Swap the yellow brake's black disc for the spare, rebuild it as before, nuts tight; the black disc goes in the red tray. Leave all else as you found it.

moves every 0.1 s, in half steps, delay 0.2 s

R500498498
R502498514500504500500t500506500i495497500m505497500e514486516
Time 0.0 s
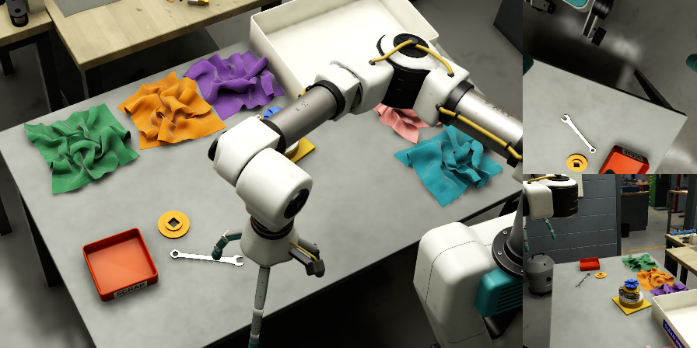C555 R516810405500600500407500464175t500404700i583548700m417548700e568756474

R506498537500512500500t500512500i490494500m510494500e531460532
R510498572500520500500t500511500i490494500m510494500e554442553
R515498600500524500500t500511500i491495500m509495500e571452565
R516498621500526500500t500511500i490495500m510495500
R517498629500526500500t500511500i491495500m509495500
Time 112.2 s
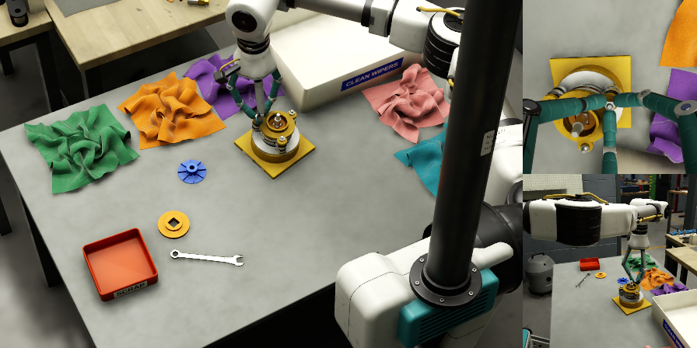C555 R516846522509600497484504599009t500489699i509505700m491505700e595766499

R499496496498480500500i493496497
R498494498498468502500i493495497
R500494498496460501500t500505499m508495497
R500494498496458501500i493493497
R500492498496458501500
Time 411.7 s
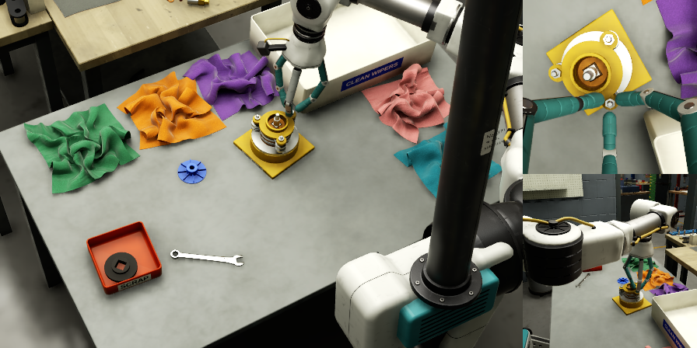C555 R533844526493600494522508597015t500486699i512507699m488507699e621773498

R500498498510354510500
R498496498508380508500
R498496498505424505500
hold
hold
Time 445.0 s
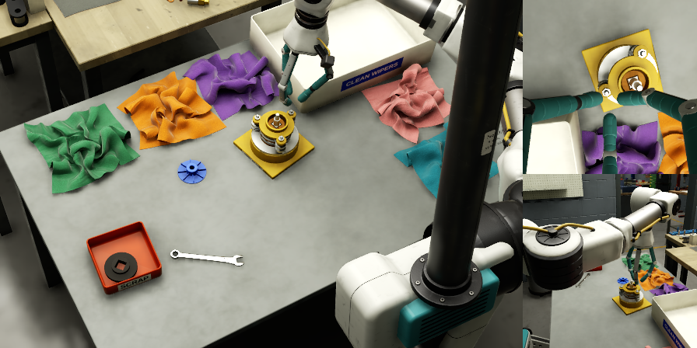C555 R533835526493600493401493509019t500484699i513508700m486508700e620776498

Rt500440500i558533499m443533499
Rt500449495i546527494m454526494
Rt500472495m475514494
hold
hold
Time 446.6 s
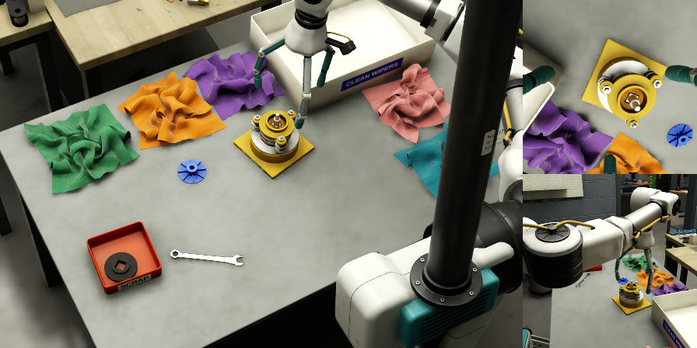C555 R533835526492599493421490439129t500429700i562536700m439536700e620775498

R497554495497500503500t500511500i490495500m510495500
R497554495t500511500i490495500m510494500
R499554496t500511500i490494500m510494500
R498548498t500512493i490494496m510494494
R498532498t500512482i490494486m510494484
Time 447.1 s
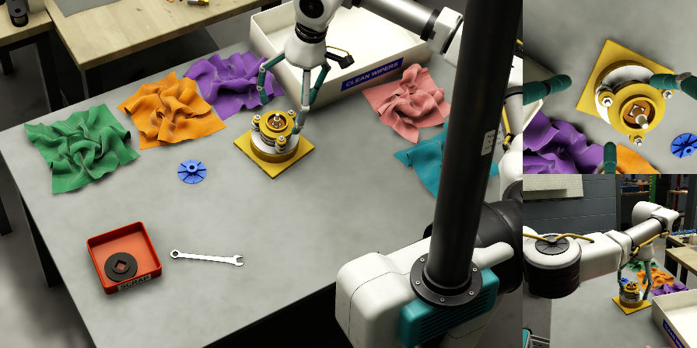C555 R533846526490599491422486439092t500448700i546527700m455526700e621780497

R498516498t500512472i494497489m510494473
Rt500511477i504503506m509495476
Rt500511487m504498493
Rt500510497m496503510
Rt500506499
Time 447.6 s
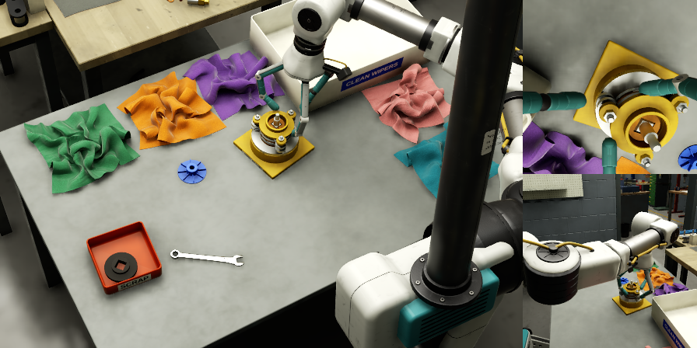C555 R532853526490599491422486439056t500470671i538520692m473515673e621783496

Rt500505500
Rt500501499i497499499m498501499
R499510496t500503498i491495499m502499496
R501514496500498498500t500506497i485491498m507496494
R501510496t500508497i483490497m510494493
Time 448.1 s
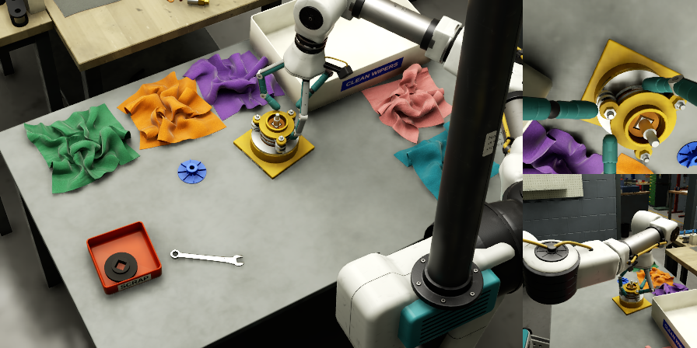C555 R532852526489599491422486439050t500481667i539523699m474515678e622783496

R500508498i486493497m507496493
Rt500507499i487495488m507496492
R498500500t500503499i489497487
Rt500505499i490498487
Rt500502501i498502492m499500501
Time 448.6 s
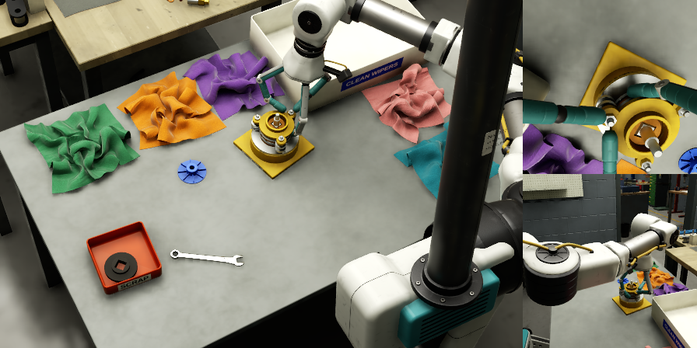C555 R533854525490599491423486438024t500491663i526511695m485509666e622784496

Rt500502501i496501493m500500501
Rt500498503i501504497m496502502
R495498497t500500502i500505494m499501501
R495502497
R495502495498512500500i499504496
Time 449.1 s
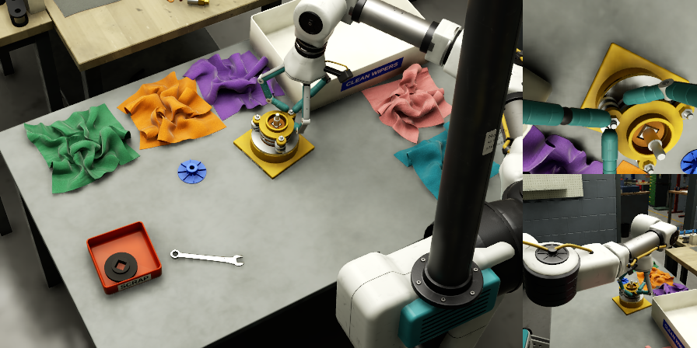C555 R533855526490599491423487438018t500494664i523509682m486508664e622784495

R495502495497526497500t500501501i498503497
R495502495495536497500
R493502494495542495500
R493500494495544495500t500500502i497504497m501499500
R491500494495544495500
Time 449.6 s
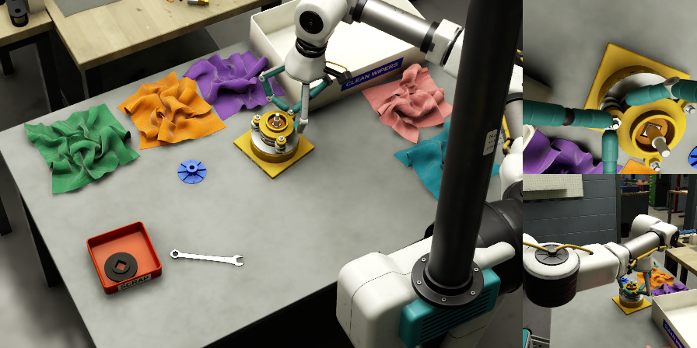C555 R533855526490599491416486447019t500496663i526509676m486508665e622784495

R491500494495544495500
R489500494495544495500
R489500494495546495500t500499502i495509497m501499500
R491500494497544495500
R491500494497534497500
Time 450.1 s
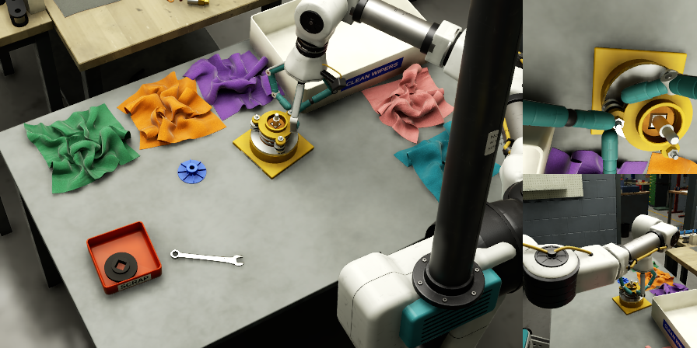C555 R534855526490599491404488475016t500498663i527503672m487508665e622785495

R493500496t500502502i491509495m505496500
Rt500503501i490508495m506495499
Rt500503500m507494498
Rt500502501i499502500m503499500
hold
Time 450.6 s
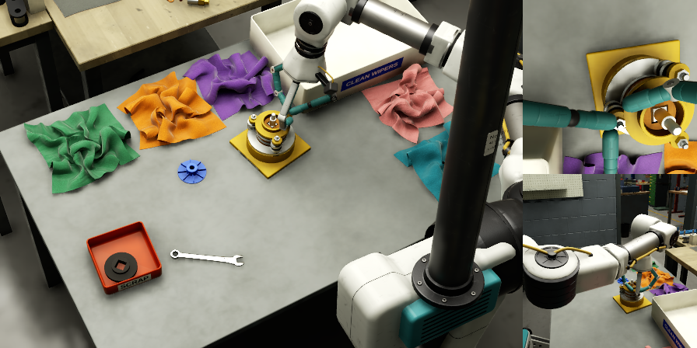C555 R533855526489599491401489494010t500501664i519509665m489506665e621785495

R497500497
R497496495
R497494495m501499500
R497492495t500500499i500499500m500499500
R497490497t500499500i501500500m499500500
Rt500495500i503501500m498502500
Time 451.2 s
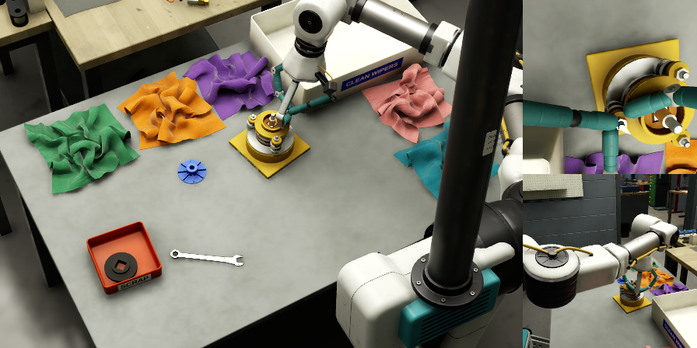C555 R533854526489599490401489496010t500501665i518510665m490506666e621785495

R498492498t500486502i505503501m495503501
R498492498t500486501i503502501
Rt500491501m498501501
Ri500501501m501500500
Rt500499501i499500501m501500501
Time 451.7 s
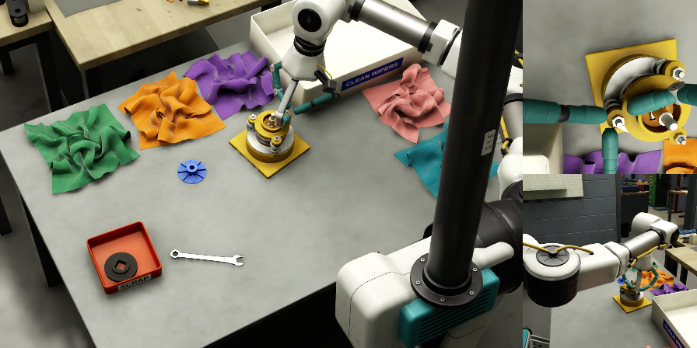C555 R533853526490599490401489496023t500488666i522512666m486508666e621785495

Rt500499501i498499501
Ri497498501
Ri497498500
Ri497499500
R500494498i498499500
R500490498i498499500
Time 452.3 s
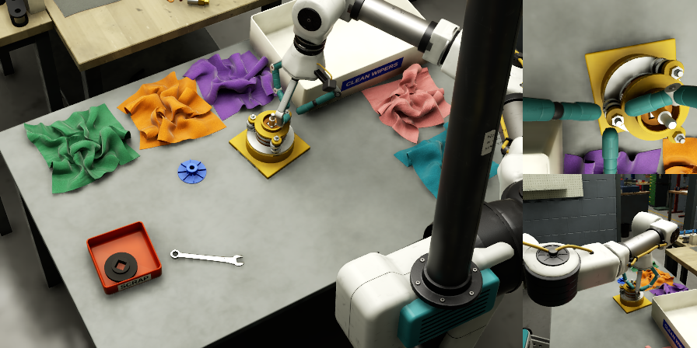C555 R532853526490599490401489496023t500484667i519511667m486508668e621785495

R500488498i498499500
R498488498502498500500i497498500
R498488498502486502500
R498488498501472504500
R497490497501460506500
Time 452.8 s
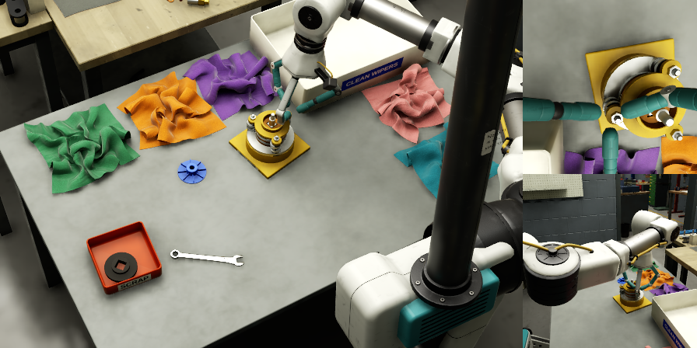C555 R532852526490599491401489495020t500484667i515509667m486508668e621784495

R495492497502454509500
R491494496504452509500
R491496496504452509500
R490500498504452509500
R492502498502452509500
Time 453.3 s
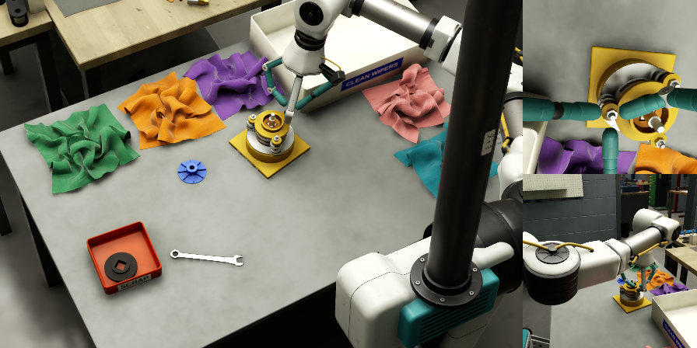C555 R531850525487599489407484466019t500484667i514508667m486508668e621784496

R495506497504452511500
R497508497504454511500
R500508498504454511500
R500506498504456509500
R500504498505466507500
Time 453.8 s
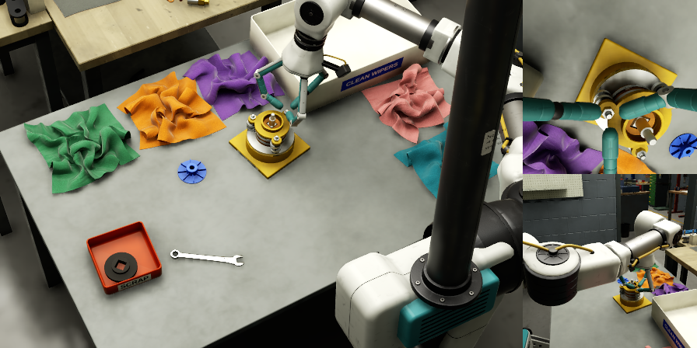C555 R530852525485598486425479437019t500484667i514508667m486508668e621784495

hold
hold
hold
R498498498500500500500
hold
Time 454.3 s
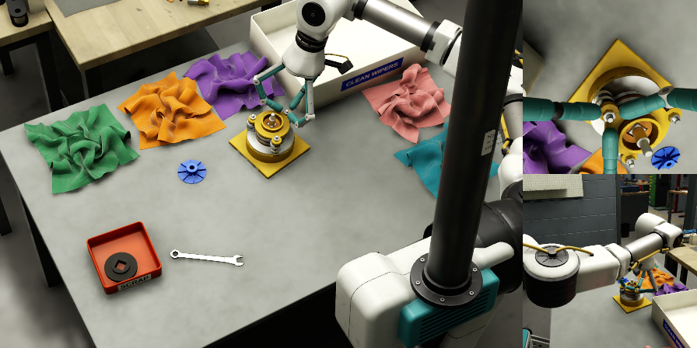C555 R530853525483598485439478424019t500484667i514508667m486508668e622785495

R498500498
R500504498
R500506498
R500506498
hold
R498500498
Rt500502500i498499500m502499500
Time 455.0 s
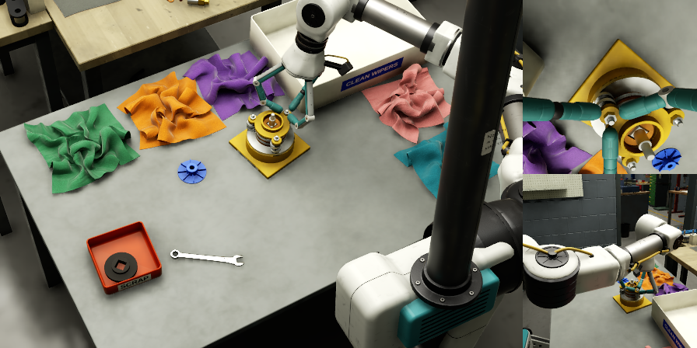C555 R530854525483597485439478424019t500484667i514508667m486508668e622785495

Rt500505500i496498500m504497500
Rt500505500i496498500m504497500
Rt500499500i499500500m504497500
Rt500499500i500500499m504497500
Rt500503498i497498498m502499498
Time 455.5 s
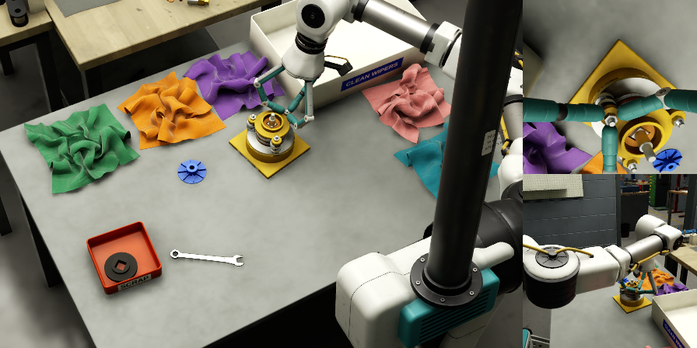C555 R530854525483597485439478424013t500488668i512507668m490506668e622786495

Rt500507497i494497497m504498497
hold
Rt500504499i497498499
hold
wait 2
R500498498
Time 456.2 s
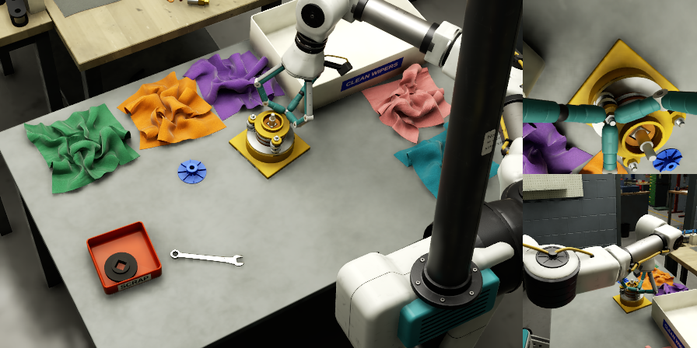C555 R530854526483597485439478424009t500489667i509506666m491505667e621786495

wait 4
Rt500503498
R498498498500502500500
R498498498498516498500
R498498498495530495500
R498498498493540494500m504497498
R499498496493546494500m503497498
R499498496493546492500
R499498496491548492500t500504498
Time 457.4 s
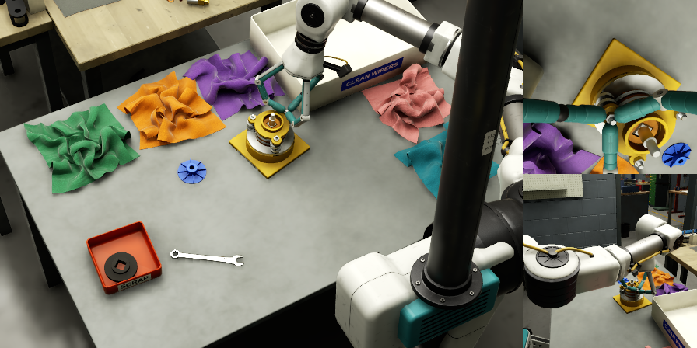C555 R530854526483598485429478433008t500489667i510506666m492505667e621786495

R499498496491548492500i496499498m503497498
R498498498493544494500t500505498i495499498m504496498
R498498498495532495500i494499497m505495497
Rt500506497i493499496
Ri491499496m506494496
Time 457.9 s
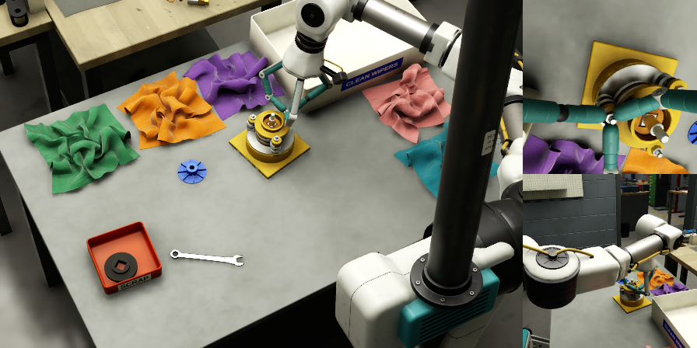C555 R530854526483598485410479462009t500489666i511505667m492506667e621786495

R498498498500502500500
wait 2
R499500496t500505497i492500496m505495497
Rt500502499i497500499m502498499
R499498496t500499500i501500500m499500500
R499496496i501501500m499501500
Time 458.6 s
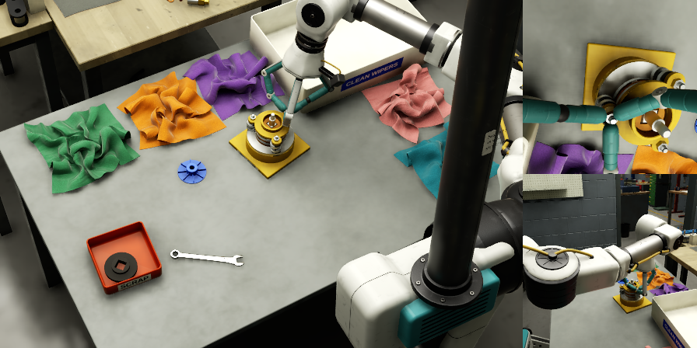C555 R530854526483598485407480469009t500490666i511504667m492506667e621786495

R499492496t500498500i502501500m498501500
R499490496t500497500i503502500m498502500
R498490498t500496500m496502500
Rt500497501
Ri500501501
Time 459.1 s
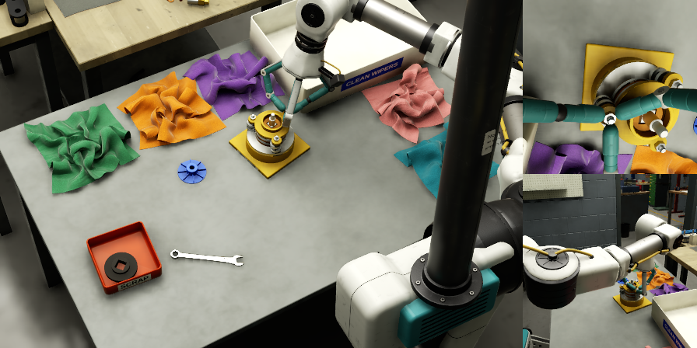C555 R530853525483598485407480469013t500487666i513506667m490507667e621786495

Rt500499501i500501501m499500501
hold
Ri500501500
R500488498
R500472498
R499458496504494499500
R496450491515482499500
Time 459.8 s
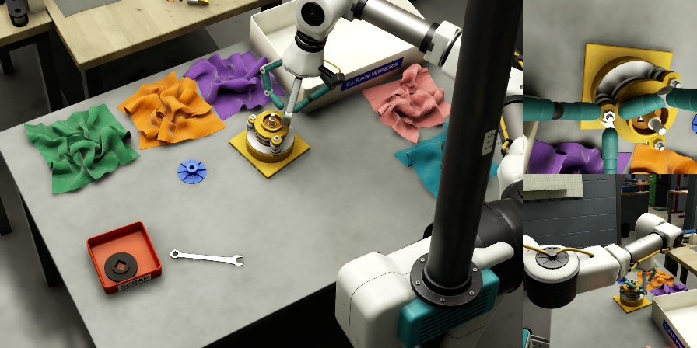C555 R530852525483598485407480469019t500484667i514508668m486508668e621786495

R493454478523472497500
R490464463530466494500
R484478450530464492500
R481488438530462492500
R478498434529462490500
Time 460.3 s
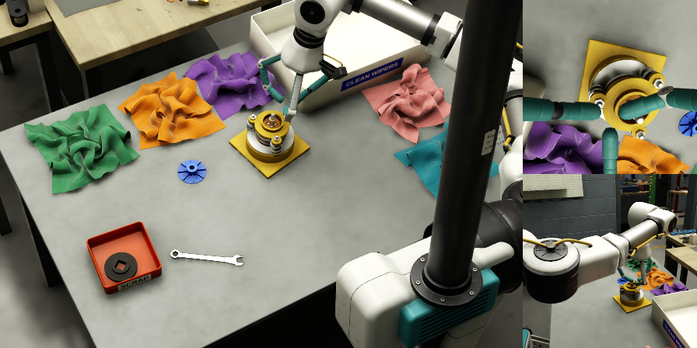C555 R529844523486599494412485456019t500484667i514508668m486508668e622781496

R479504436529462488500
R483514447529464488500
R488528463528464486500
R493540476523470489500
R495544487
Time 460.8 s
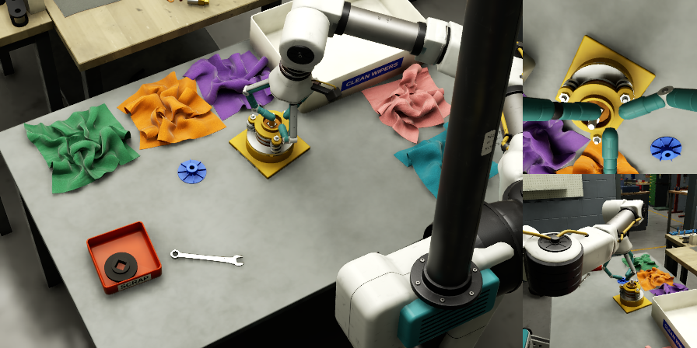C555 R526844512492599513427503432019t500484667i514508668m486508668e620780497

R499538494
R501522496502498498500
hold
hold
hold
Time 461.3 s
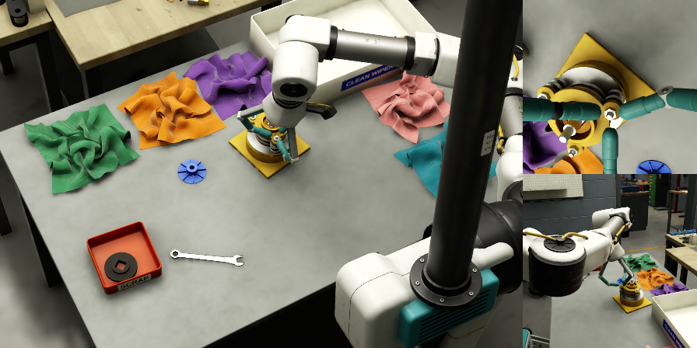C555 R525852510495597522436514424019t500484667i514508668m486508668e618782497

R498502498
R498506498
R498508498
R498506498
hold
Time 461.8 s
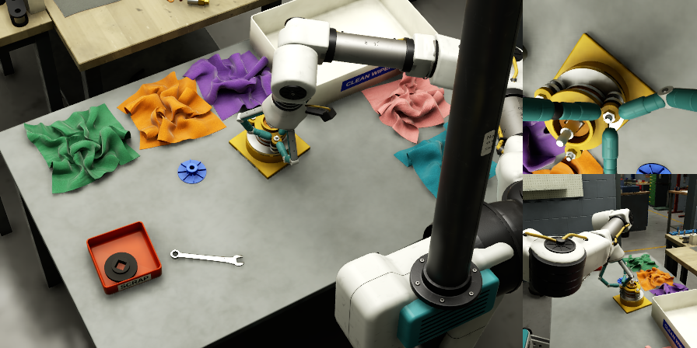C555 R525853510495597522437514424019t500484667i514508668m486508668e617782496

hold
Rt500503500i498499500m503498500
Rt500505500i496498500m504497500
Rt500505500i496498500m504497500
Rt500505500i499500500m501500500
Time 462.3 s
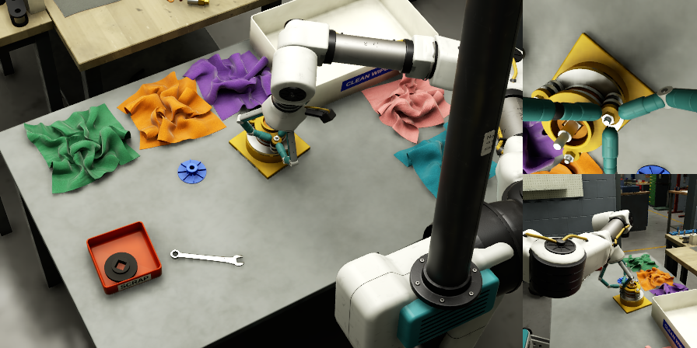C555 R525854510495597522437514424016t500486667i513507667m488507668e617783496

Rt500502498i497498498m503498498
Rt500504496i494496496m507496495
Rt500507495i491494494m510494493
Rt500506497m510495494
Rt500504499
Ri490495495m506497497
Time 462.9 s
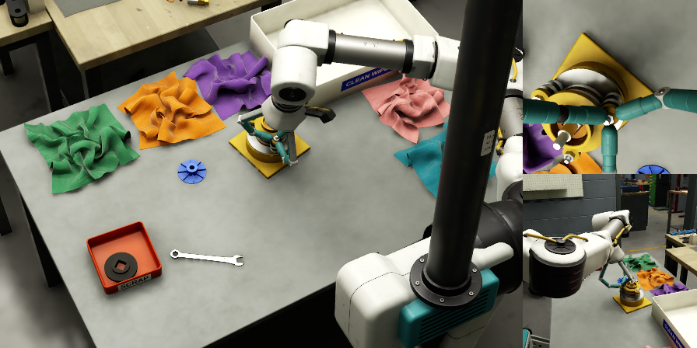C555 R525854510495597522436514424009t500491665i512506667m491505667e617783496

hold
R500500500
hold
R500502500
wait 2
R500502500499514504500
R500502500499530506500
R500502500498542510500
R500502500498546510500
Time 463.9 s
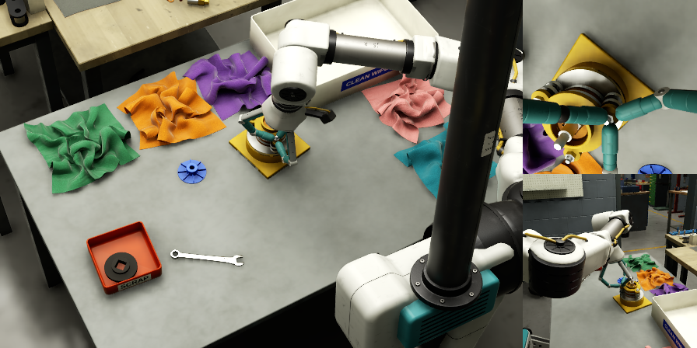C555 R525854510495597522434513426009t500491665i512506667m491505666e617783496

R500502500498548510500t500502499i490497494m507497496
R500502500498548510500
R500502500498548510500
R500502500498546510500e503508497
R500502500498532508500t500501501i488498494m506495496
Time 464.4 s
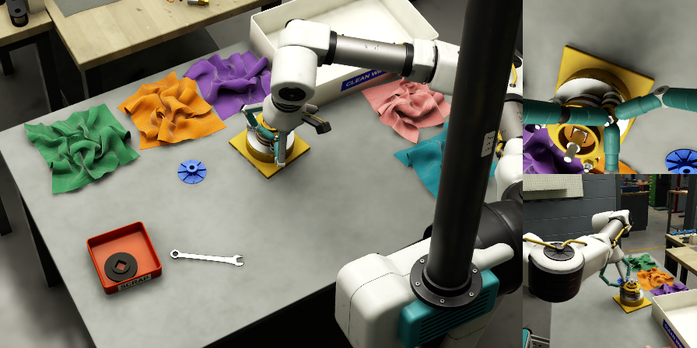C555 R525854510496597522413507451008t500492664i512505666m492507666e617785495

hold
R500502498500508502500t500502501i495497499m506494496
hold
hold
hold
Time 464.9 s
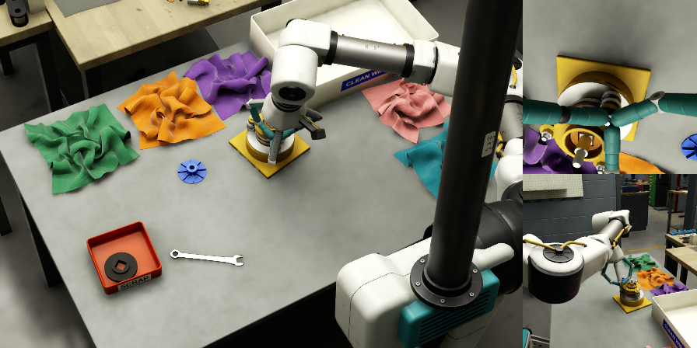C555 R525854510495597522406503467005t500492665i506505664m493507667e617786495

R500502500t500501500i498498499m503497498
R500500500t500500499i499500500m501500500
R500498500t500499500i501501500m499501500
R500496500t500498500i502501500m498501500
R500492498t500497501i502501500m497501500
R500490498t500497500i503501500m497501500
R499490496t500496501i504502501m496501500
